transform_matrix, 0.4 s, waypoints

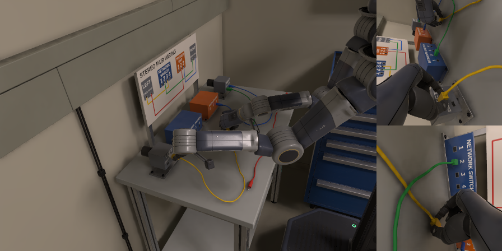R 560 8 14, 27 -52 -81, 89 45 0, 3, tips 15 34 125, 15 60 126, 7 43 74, -10 40 66, -21 39 59. L 634 340 101, 59 0 -81, 0 100 0, 3, tips 16 -34 124, 16 -59 126, 7 -46 63, -10 -43 56, -22 -42 51. Base. Camera 206 966 736, 42 -72 -56, -89 -45 -9
right matrix: -0.362 0.893 0.268 0.560 0.722 0.450 -0.525 0.008 -0.589 0.004 -0.808 0.014; gripper: 0.003; thumb: 0.015 0.034 0.125; index: 0.015 0.060 0.126; middle: 0.007 0.043 0.074; ring: -0.010 0.040 0.066; little: -0.021 0.039 0.059
left matrix: -0.809 -0.003 0.588 0.634 -0.001 1.000 0.004 0.340 -0.588 0.003 -0.809 0.101; gripper: 0.003; thumb: 0.016 -0.034 0.124; index: 0.016 -0.059 0.126; middle: 0.007 -0.046 0.063; ring: -0.010 -0.043 0.056; little: -0.022 -0.042 0.051
base: 0.000 0.000 0.000

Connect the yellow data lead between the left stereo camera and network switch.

right matrix: -0.374 0.890 0.261 0.560 0.720 0.456 -0.523 0.007 -0.585 -0.008 -0.811 0.029; gripper: 0.000; thumb: 0.018 0.059 0.114; index: 0.021 0.034 0.114; middle: 0.007 0.044 0.069; ring: -0.009 0.040 0.061; little: -0.020 0.040 0.055
left matrix: -0.809 -0.003 0.588 0.634 -0.001 1.000 0.004 0.340 -0.588 0.003 -0.809 0.100; gripper: 0.000; thumb: 0.017 -0.046 0.120; index: 0.018 -0.047 0.122; little: -0.021 -0.041 0.051
